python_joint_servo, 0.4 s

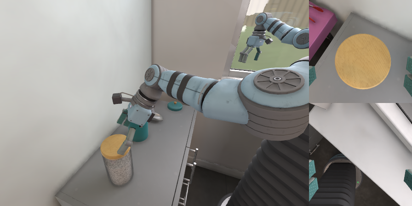R joints 70 0 45 0 -115 0, 553 -212 326, 0 0 -100, 0 -100 0, 120. L joints 1 66 77 38 -72 -112, 330 670 214, 14 50 -85, 96 -27 0, 120. Torso joints 488. Camera -19 711 542, 78 -36 -51, -41 -91 1
right.servo_j([1.217, 0.000, 0.790, 0.000, -2.008, 0.000])
right.gripper.move(0.120)
left.servo_j([0.021, 1.155, 1.341, 0.658, -1.263, -1.957])
left.gripper.move(0.120)
torso.move(0.488)

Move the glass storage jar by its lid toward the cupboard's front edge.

right.servo_j([1.219, -0.001, 0.785, 0.000, -2.005, 0.000])
left.servo_j([0.104, 1.063, 1.232, 0.585, -1.234, -2.052])
